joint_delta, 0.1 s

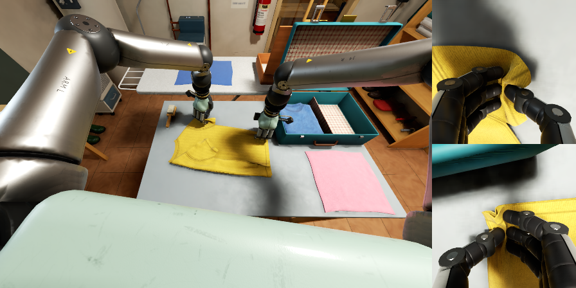R joints 108 23 -127 96 -58 13 -20, 551 -147 18, 0 0 -100, -100 -2 0, 1, tips 0 -8 142, 23 8 145, 0 10 145, -23 9 145. L joints 101 17 -121 76 -66 16 -60, 612 138 17, 0 1 -100, 86 -51 -1, 2, tips 0 9 142, 23 -9 144, 0 -10 145, -23 -9 144. Torso joints 705. Base. Head 8 58. Camera 123 9 577, 52 7 -85, 14 -99 0

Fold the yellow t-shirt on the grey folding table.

R499500500500500499500499t500504499i500499500m500497500r500499500 L499501500501500499502498t500497499i500499500m500501500r500500500 B500500500
